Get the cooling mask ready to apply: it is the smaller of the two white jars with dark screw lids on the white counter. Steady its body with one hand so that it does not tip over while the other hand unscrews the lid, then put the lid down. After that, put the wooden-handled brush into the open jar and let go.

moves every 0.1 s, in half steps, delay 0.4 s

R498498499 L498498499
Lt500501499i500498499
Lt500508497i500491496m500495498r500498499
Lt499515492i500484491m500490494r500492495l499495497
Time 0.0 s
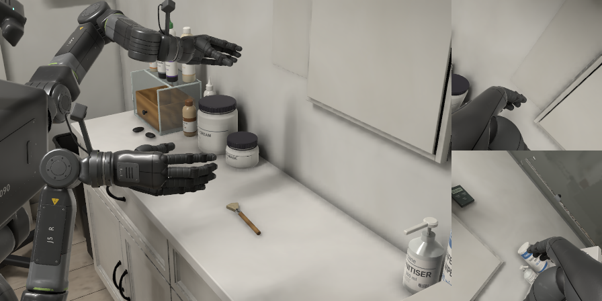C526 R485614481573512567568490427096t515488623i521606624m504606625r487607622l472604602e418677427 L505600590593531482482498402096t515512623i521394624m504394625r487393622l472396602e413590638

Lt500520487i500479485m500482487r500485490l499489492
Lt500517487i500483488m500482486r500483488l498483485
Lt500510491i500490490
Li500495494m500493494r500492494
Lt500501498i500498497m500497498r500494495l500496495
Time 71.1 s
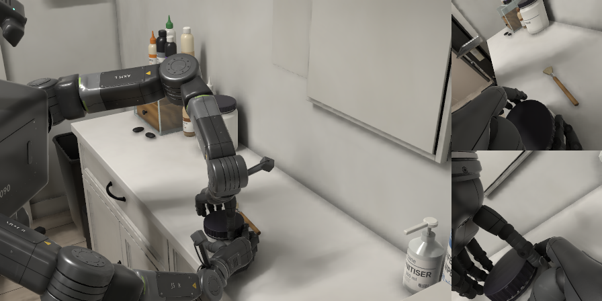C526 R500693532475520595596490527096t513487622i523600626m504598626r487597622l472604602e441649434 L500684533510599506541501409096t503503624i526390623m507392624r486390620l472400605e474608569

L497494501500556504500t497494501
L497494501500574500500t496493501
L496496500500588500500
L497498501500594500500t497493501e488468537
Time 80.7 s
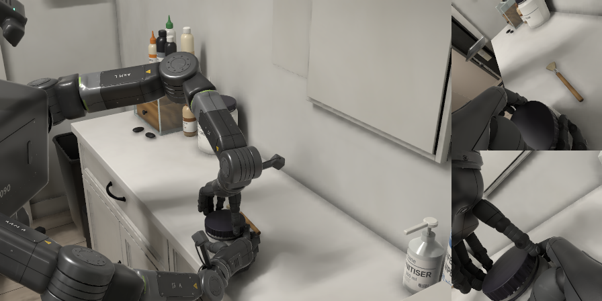C526 R501693532475520595596490527096t512487622i523601626m504599626r487597622l472604602e441649434 L500682533501600500546500411089t517504625i522399626m503400626r487402622l472405607e474607570

L498472499
L504454500500504500500t501444495i497531503m502515500e495470497
L513446501500512500500e490452489
L528460504500522500500e492464486
L540482504500530500500e499488483
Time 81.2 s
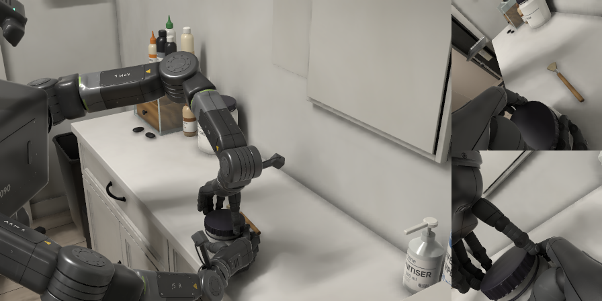C526 R501693532475520595596490527096t512487622i522601626m504599626r488597622l472604602e441649434 L500680532500600500546500411089t517504625i522399626m503401626r487402622l472404607e474606570

L548498507502534501500
L551500506500536500500
L548504507500536500500
L550502508501536498500
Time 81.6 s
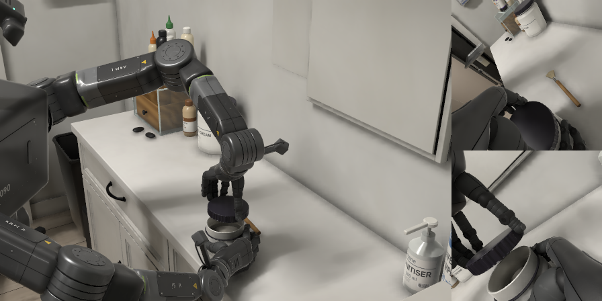C526 R501693532475520595596490527096t512487622i522601626m504599626r488597622l472604602e441649434 L504672533500600500536500407089t516504625i521399626m503400626r487402622l472404607e472599568

L551502506501536498500
L549502505501536498500
L549502505500536500500
L550500508498536499500
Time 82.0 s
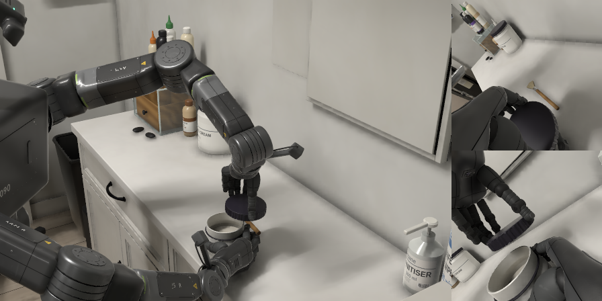C526 R501693532475520595596490527096t512487622i522601626m504599626r488597622l472604602e441649434 L515672535499600500511500401089t516504625i521399626m503400626r487402622l472404607e473600567

L548502507499536497500t502445495m503516500
L550502508499536497500
L549506505501536498500
L551510506500536500500
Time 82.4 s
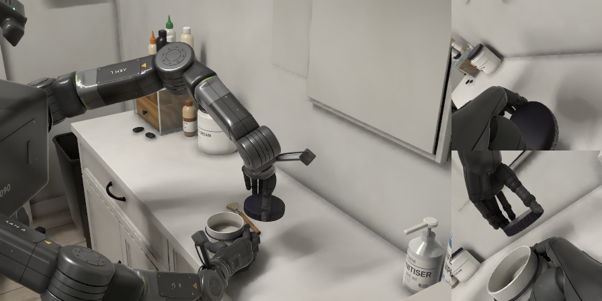C526 R501693532475520595596490527096t512487622i522600626m504599626r488597622l472604602e441649434 L526673536499600501484500401089t516504625i521399626m503400626r487402622l472404607e473601567

L551526506500536500500
L552544507499534497500
L548568507499528497500
L542582505498522499500
